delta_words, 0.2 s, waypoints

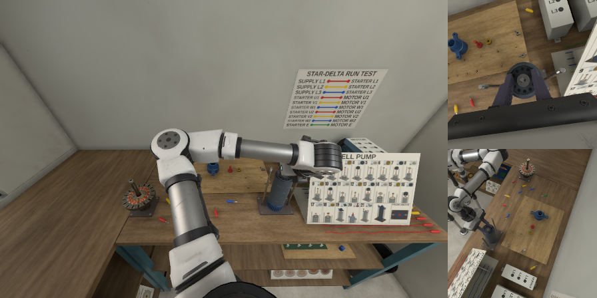R 234 408 400, -1 81 59, 100 1 1, 33. Base. Camera 624, 0 59 80, 100 0 0

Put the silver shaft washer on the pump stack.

R left 7 up 11 away 18 tipaway 0 close 5 B500500500
